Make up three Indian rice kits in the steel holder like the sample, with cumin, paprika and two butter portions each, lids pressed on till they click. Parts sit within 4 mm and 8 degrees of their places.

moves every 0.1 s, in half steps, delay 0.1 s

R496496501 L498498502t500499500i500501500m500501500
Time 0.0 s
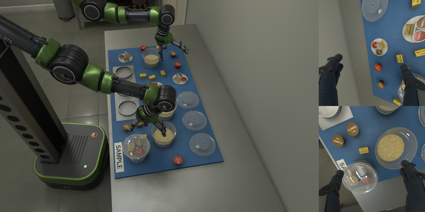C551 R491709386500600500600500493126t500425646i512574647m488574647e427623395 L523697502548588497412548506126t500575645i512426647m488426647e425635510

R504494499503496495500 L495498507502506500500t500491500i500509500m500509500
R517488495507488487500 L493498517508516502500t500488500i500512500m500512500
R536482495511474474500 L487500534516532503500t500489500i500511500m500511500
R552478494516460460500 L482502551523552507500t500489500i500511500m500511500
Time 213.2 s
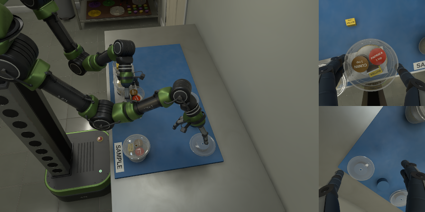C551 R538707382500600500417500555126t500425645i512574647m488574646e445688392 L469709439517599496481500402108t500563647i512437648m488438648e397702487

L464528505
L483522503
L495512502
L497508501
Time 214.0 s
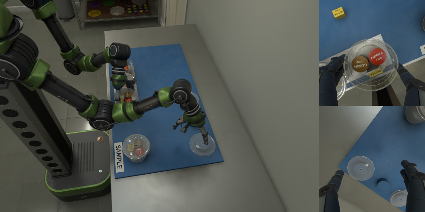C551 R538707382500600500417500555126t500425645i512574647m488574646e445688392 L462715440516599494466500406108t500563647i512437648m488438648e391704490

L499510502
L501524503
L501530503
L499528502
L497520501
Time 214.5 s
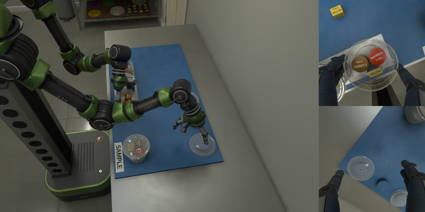C551 R538707382500600500417500555126t500425645i512574647m488574646e445688392 L462718440516599494466500406108t500563647i512437648m488438648e390705491

L497514501
L497508501
hold
hold
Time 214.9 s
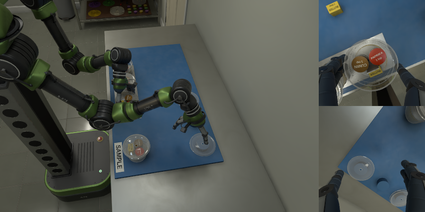C551 R538707382500600500417500555126t500425645i512574647m488574646e445688392 L462721440516599494466500406108t500563647i512437648m488438648e388705491

L497502501t500494501i500504501m500504501
Lt500498500i500502500m500502500
Lt500501500i500499500m500499500
Lt500502500i500498500m500498500
Lt500502501i500498501m500497501
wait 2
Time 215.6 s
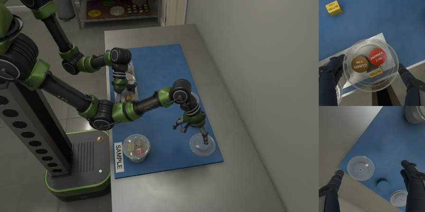C551 R538707382500600500417500555126t500425645i512574647m488574646e445688392 L462721440516599494466500406115t500566647i512434648m488434648e388705491

Li500501500m500501500
L499496502
L499480502
L504464502500498500500
L526452506499488502500
L557450511497472505500t500502499i500499499m500498499
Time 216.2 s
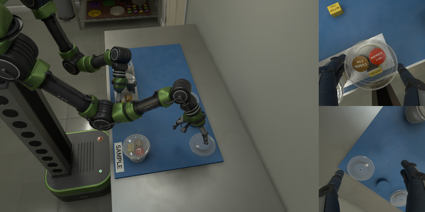C551 R538707382500600500417500555126t500425645i512574647m488574646e445688392 L462719440516599494466500406114t500566647i512435648m488435648e389705491

L600458518496452509500t500503499i500497499m500497499
L633472523495436511500t500503499
L655486529494426513500i500497499
L663498530495420511500t500502499
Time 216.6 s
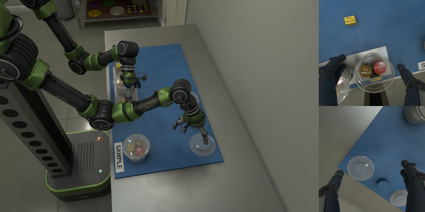C551 R538707382500600500417500555126t500425645i512574647m488574646e445688392 L475713442513599495487497401118t500568646i512433647m488433647e400701488

L664506531495418511500m500499499
L664512531496418509500
L664516531498418508500
L664522531498420508500m500499500
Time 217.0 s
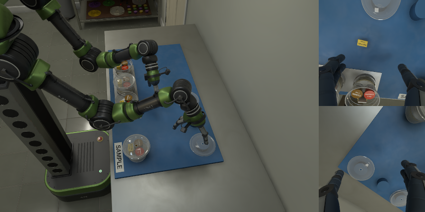C551 R538707382500600500417500555126t500425645i512574647m488574646e445688392 L502713446507600497532495405121t500570645i512431647m488432647e416694487

L663528530501420507500
L659536529501422507500
L640542526502430505500
L613546523503444504500
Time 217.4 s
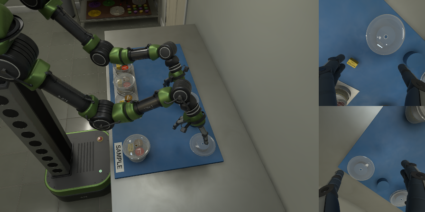C551 R538707382500600500417500555126t500425645i512574647m488574646e445688392 L528718451501600499570498428122t500570645i512431647m488431646e433681484

L572542516503462499500
L536536508
L512526503
L501516503
